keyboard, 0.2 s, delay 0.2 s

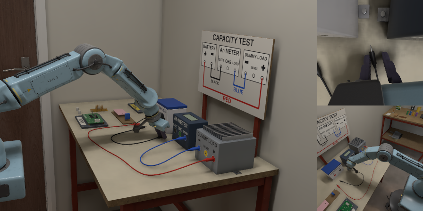R 24 534 1444, 34 91 25, 60 -1 -80, 26. Base. Camera 551, 1 27 96, 100 -3 0

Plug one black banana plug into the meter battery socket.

> x26
